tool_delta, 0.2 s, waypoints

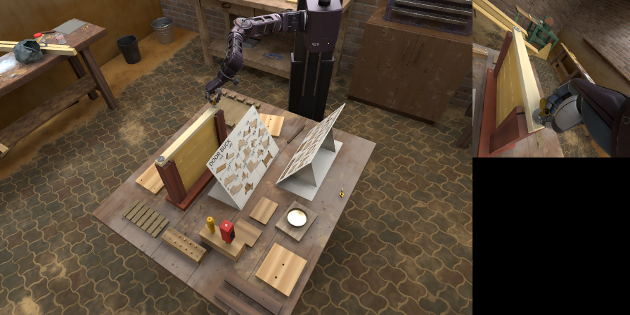R -173 881 1078, -10 99 -7, -97 -11 -21, 10, tips 13 24 104, 20 48 105, 5 45 104, -8 35 48, -16 30 49. Base. Camera 1232, -6 77 64, 100 8 0

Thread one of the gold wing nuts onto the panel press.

R501501496499499500490t500506499i499495498m500497499r500500500l501500500 B500500500
